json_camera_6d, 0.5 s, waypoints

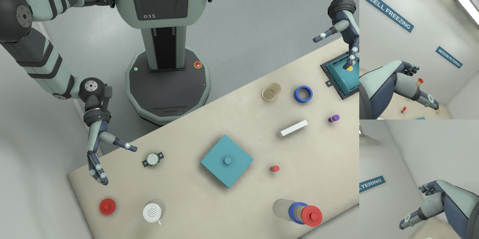R -142 104 688, 76 65 -3, -60 69 -41, 81, tips 13 -10 103, 18 89 104, 3 90 105, -11 90 102. L 390 -175 746, -67 73 -11, -73 -65 20, 81, tips 13 10 103, 18 -89 104, 3 -89 105, -11 -90 102. Base. Camera 1906, 1 -21 -98
{"right": {"position": [-0.142, 0.104, 0.688], "rotation": [0.242, -0.329, -0.913, -0.599, 0.689, -0.407], "gripper": 0.081, "thumb": [0.013, -0.010, 0.103], "index": [0.018, 0.089, 0.104], "middle": [0.003, 0.090, 0.105], "ring": [-0.011, 0.090, 0.102]}, "left": {"position": [0.390, -0.175, 0.746], "rotation": [-0.074, -0.218, -0.973, -0.735, -0.648, 0.201], "gripper": 0.081, "thumb": [0.013, 0.010, 0.103], "index": [0.018, -0.089, 0.104], "middle": [0.003, -0.089, 0.105], "ring": [-0.011, -0.090, 0.102]}, "base": [0.000, 0.000, 0.000]}

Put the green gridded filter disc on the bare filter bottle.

{"right": {"position": [-0.146, 0.102, 0.689], "rotation": [0.238, -0.332, -0.913, -0.600, 0.689, -0.407], "gripper": 0.081, "thumb": [0.013, -0.010, 0.103], "index": [0.018, 0.089, 0.104], "middle": [0.003, 0.090, 0.105], "ring": [-0.011, 0.090, 0.102]}, "left": {"position": [0.387, -0.176, 0.744], "rotation": [-0.078, -0.221, -0.972, -0.735, -0.646, 0.205], "gripper": 0.081, "thumb": [0.013, 0.010, 0.103], "index": [0.018, -0.089, 0.104], "middle": [0.003, -0.089, 0.105], "ring": [-0.011, -0.090, 0.102]}, "base": [-0.001, -0.002, 0.000]}
